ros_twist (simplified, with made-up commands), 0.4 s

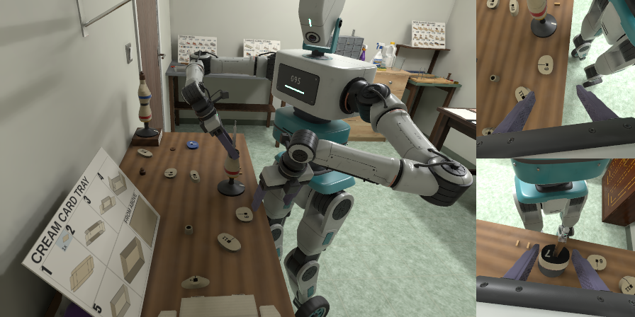R 326 -78 171, -53 20 -83, 35 94 0, 74. L 358 212 141, -6 -38 -92, -98 17 0, 93. Base. Camera 821 744 667, -47 -74 -48, -86 50 7

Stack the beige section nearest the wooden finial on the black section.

right_twist: {linear: {x: 0.030, y: -0.011, z: 0.016}, angular: {x: 0.00, y: 0.00, z: 0.00}}
right_gripper: {position: 0.080}
left_twist: {linear: {x: 0.000, y: 0.000, z: 0.000}, angular: {x: 0.00, y: 0.00, z: 0.00}}
left_gripper: {position: 0.093}
cmd_vel: {linear: {x: 0.000, y: 0.000}, angular: {z: 0.000}}
